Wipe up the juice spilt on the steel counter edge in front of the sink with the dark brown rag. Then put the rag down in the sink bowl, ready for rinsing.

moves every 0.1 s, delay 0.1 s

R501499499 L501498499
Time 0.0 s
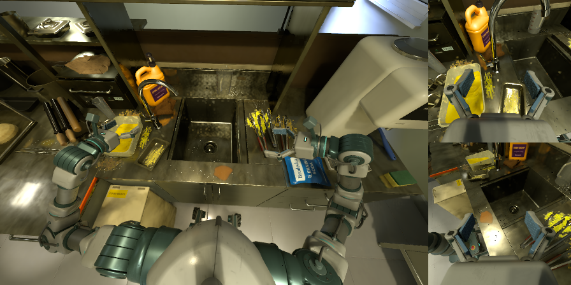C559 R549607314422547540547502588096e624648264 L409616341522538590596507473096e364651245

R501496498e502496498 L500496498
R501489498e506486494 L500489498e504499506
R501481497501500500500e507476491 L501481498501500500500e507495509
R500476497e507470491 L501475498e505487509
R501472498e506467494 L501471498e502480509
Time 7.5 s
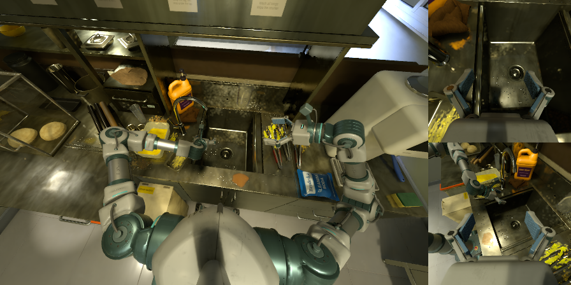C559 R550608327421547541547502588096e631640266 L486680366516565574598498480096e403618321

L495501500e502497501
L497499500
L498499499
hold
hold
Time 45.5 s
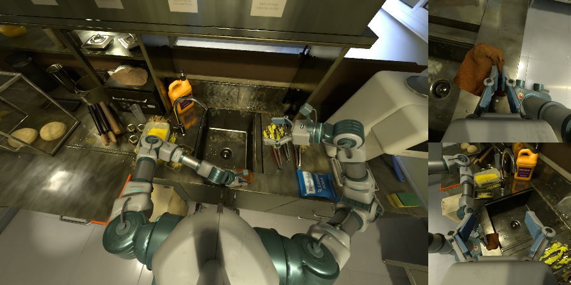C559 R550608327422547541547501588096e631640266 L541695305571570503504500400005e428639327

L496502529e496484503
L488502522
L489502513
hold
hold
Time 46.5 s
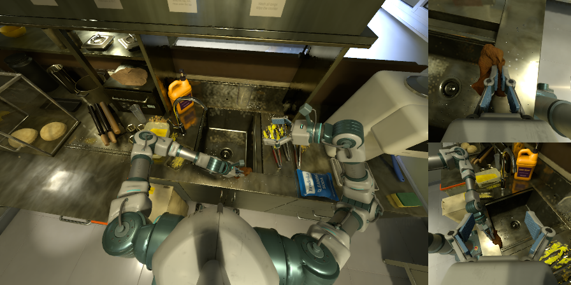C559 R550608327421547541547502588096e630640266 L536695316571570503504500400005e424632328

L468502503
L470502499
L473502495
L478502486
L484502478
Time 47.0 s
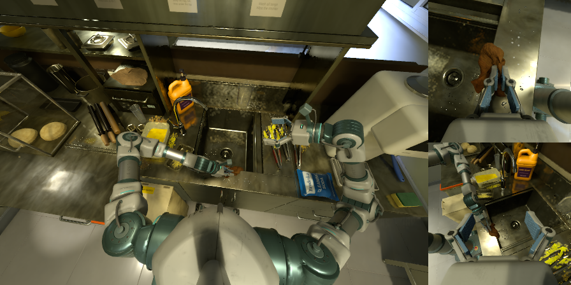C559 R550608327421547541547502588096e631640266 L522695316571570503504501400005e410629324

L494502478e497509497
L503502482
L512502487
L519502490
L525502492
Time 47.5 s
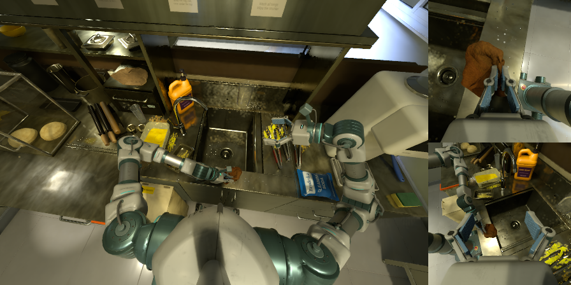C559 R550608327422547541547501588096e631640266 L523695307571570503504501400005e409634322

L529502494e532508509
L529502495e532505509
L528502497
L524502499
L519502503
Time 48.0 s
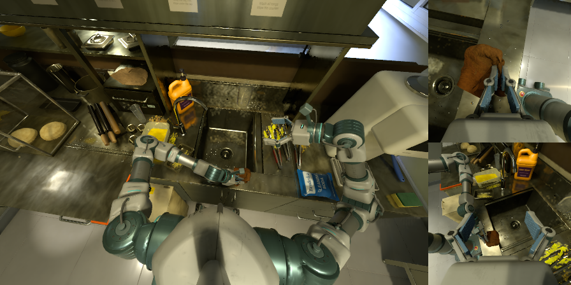C559 R550608327422547541547502588096e631640266 L538695305571571503504500400005e424638326

L511502508
L503502512
L494502513
L486502512e487489501
L478502509
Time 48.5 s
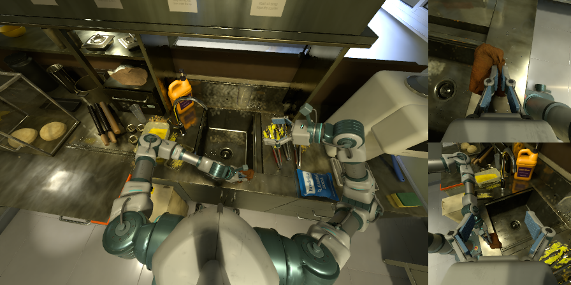C559 R550608327421547541547502588096e631640266 L540695310571570503504500400005e427637327

L472502507
L468502505
L468502504
L470502502e477489494
L474502499
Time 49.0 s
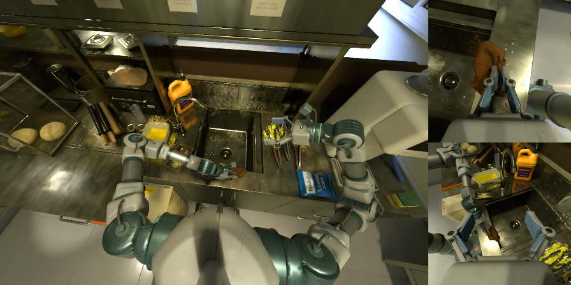C559 R550608327421547541547502588096e631640266 L527695313571570503504501400005e414633324

L480502495
L486502490
L494503482
L501503476
L510502479
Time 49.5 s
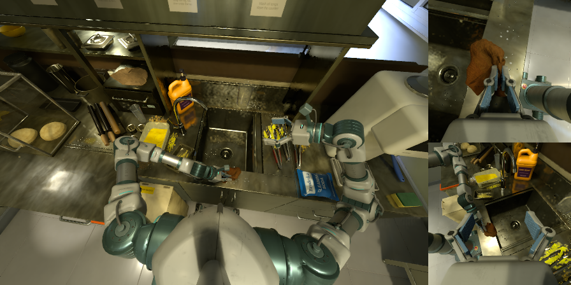C559 R550608327421547541547502588096e631640266 L520695308571570503504501400005e406633321

L519502485e523511507
L525502490e530508510
L529502492e532509509
L530502495e531508508
L528502498
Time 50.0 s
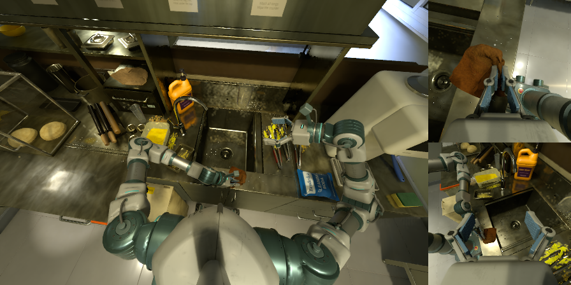C559 R550608327422547541547502588096e631640266 L530695302571570503504501400005e417639324

L524502503
L519502510
L512502519
L505502526e505485505
L496502525
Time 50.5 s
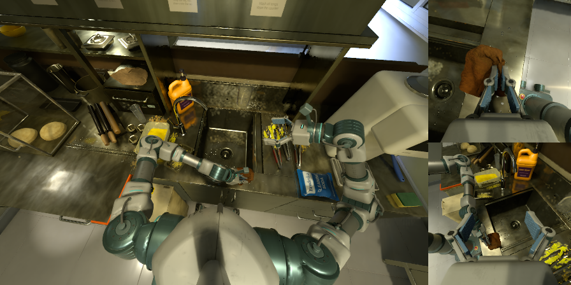C559 R550608327421547541547501588096e631640266 L542695308571570503504500400005e428639327

L487502520
L479502513
L472502509
L468502506e475488496
L469502504e476489495
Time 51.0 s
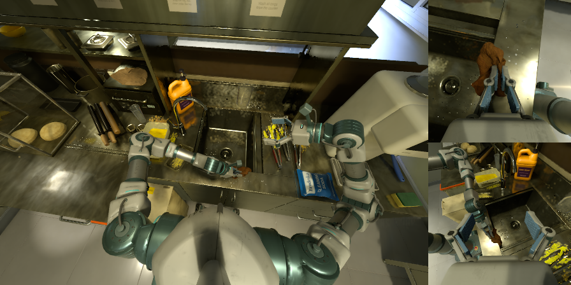C559 R550608327421547541547502588096e630640266 L533695316571570503504500400005e420633326

L480502502
hold
hold
L498502500
hold
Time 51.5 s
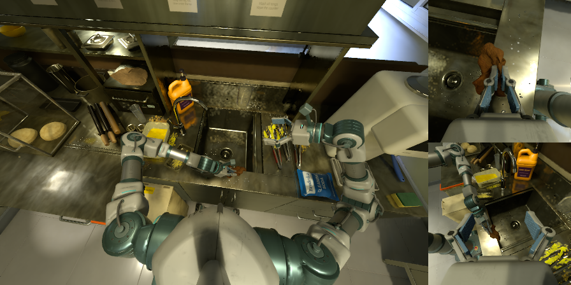C559 R550608327421547541547502588096e631640266 L527695316571570503504500400005e413630325

hold
hold
hold
hold
hold
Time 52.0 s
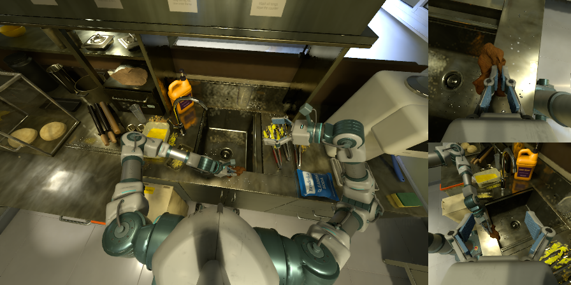C559 R550608327421547541547502588096e631640266 L527695317571570503504500400005e413630325

L498495504500499501500
L499487511499497502500
L502474522499495504500
L504468531500493506500e515459509
L506477541499493509500
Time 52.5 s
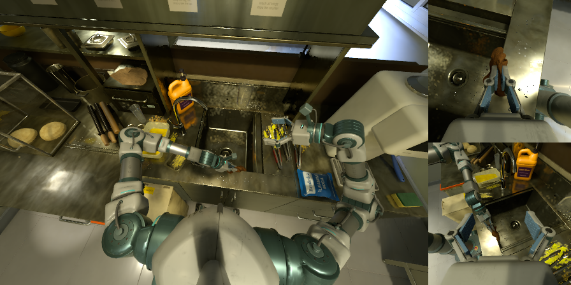C559 R550608327421547541547502588096e631640266 L527688324568573506509500400005e415624326

L508492547498494512500
L509504550498495513500
L507514548498495513500
L505528539498496512500
L503540529499496510500
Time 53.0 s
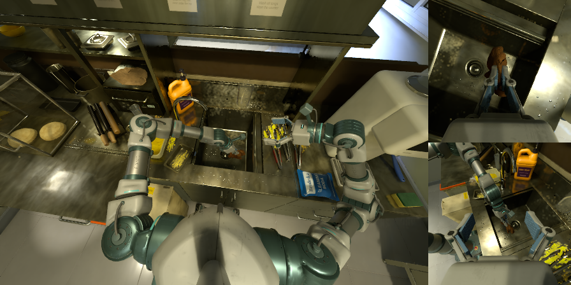C559 R550608326422547541547502588096e631640266 L531688347551586509519499402005e431610330

L500548518499496507500e529527501
L498552511500497505500
L497554506500497504500
L497555503500497504500
L498555503500498504500
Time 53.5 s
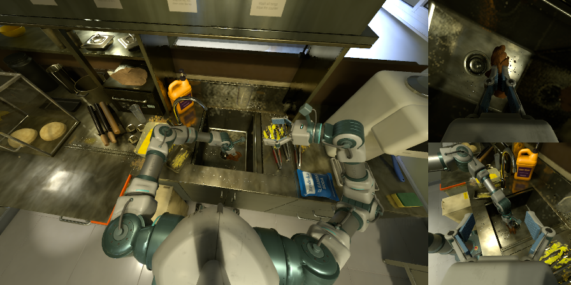C559 R550608326421547541547502588096e630640266 L532714358538592509525499403005e445625330

L498554503500498503500
L497554503500498503500
L497553503500498503500
L498547500500498502500
L498538498
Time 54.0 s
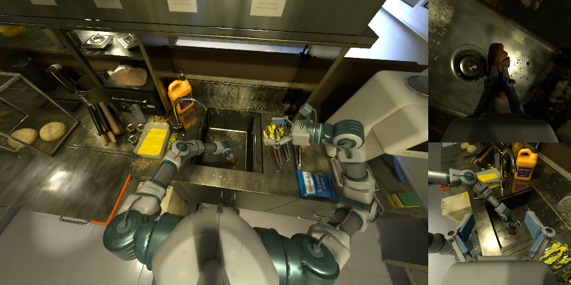C559 R549608326422547541547502588096e630640266 L532746361531594509529500404005e457646323

L498529498
L498522497
L498511497
hold
L498499499
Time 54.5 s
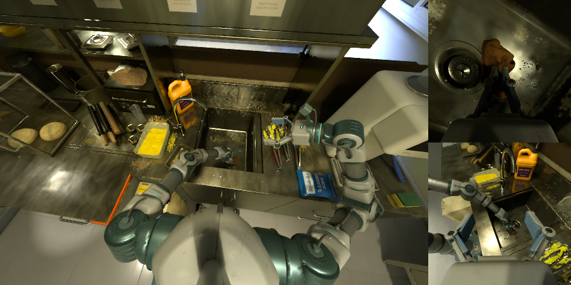C559 R549608326421547541547502588096e630640266 L532758361531595509529500404005e464658315

hold
hold
L499498498500500500540
L499498498500500500540
L499498498500500500540
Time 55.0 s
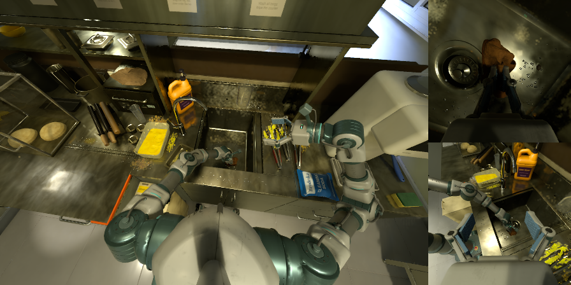C559 R549608326421547541547502588096e630640266 L532758361531595510529500404014e464659315

L499498499500500500540
L499498499500500500527
hold
L499496498500500500503
L498489498
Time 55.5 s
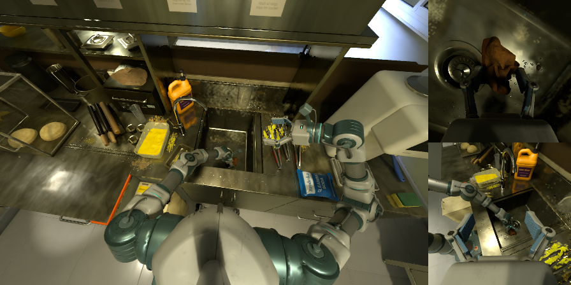C559 R549608326421547541547502588096e630640266 L532758361531595509529500404069e465659315

L498479498501500499507
L499464498501500498500
L499451497500500498508
L498445496500500498500e479457521
L498443495501500497506e480456518
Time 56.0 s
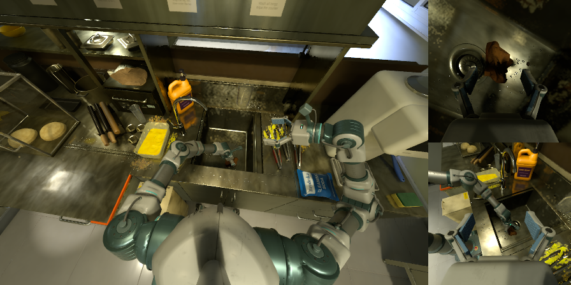C559 R549608326421547541547502588096e630640266 L532741360533594510530500404085e456647323

L497443495501501496500e477460513
L496443495501501495504e475464509
L495444494501501493500e473466506
L494443493502502492500
L492443491502503490500
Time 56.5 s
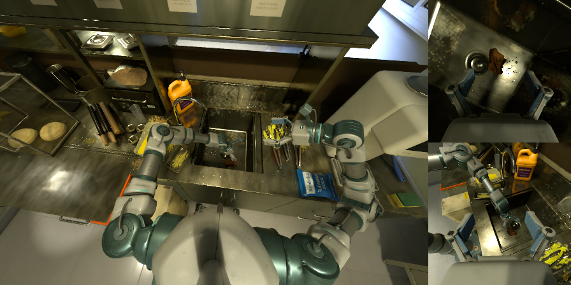C559 R549608326421547541547502588096e630640266 L530714358541590513529501404094e442624330

L491445491502503488500
L489446491503503487500
L488449490503503487500e462481492
L491460492502502489500
L495474494501502493500
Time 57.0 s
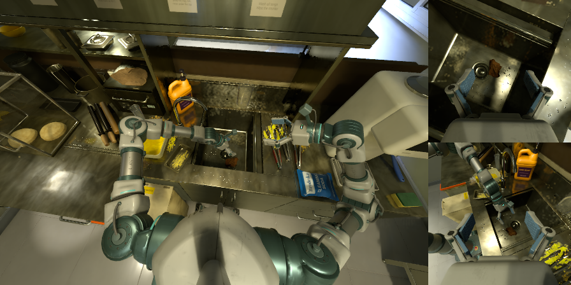C559 R550608326421547541547502589096e631640266 L525684353561577515524500403094e421611328

L498488497
L499495499500500498500
L499498499500500499500
hold
hold
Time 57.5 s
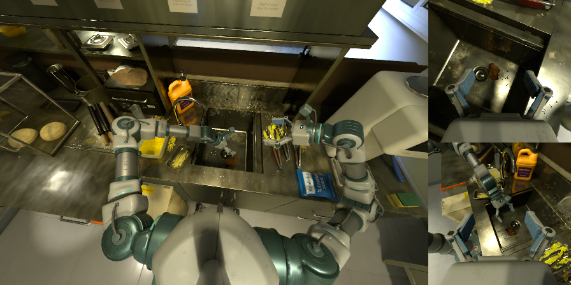C559 R550608327421547541547502588096e631640265 L524679352565574515523500403094e416609327

L499499499
hold
hold
hold
hold
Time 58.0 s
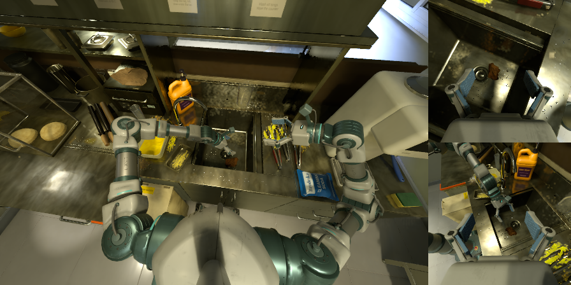C559 R550608327421547541547502588096e631640265 L524679352565574515523500403094e416609327

hold
hold
hold
hold
hold
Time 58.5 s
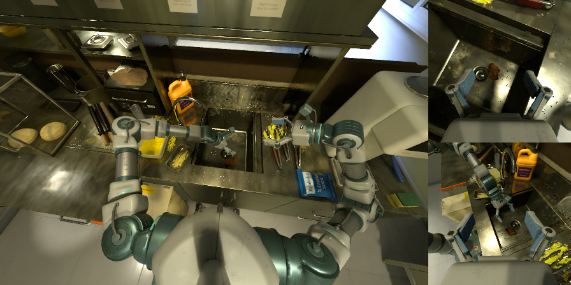C559 R550608327421547541547502588096e631640266 L524679352565574515523500403094e416609327

hold
hold
hold
hold
hold
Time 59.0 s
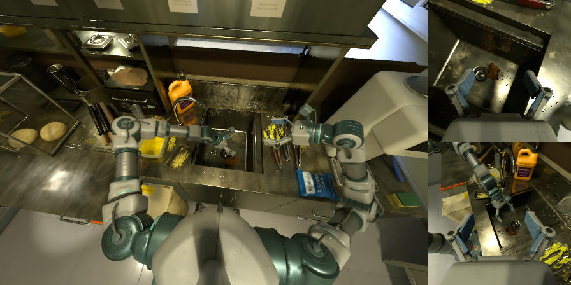C559 R550608327421547541547502588096e631640266 L524679352565574515523500403094e416609327

done
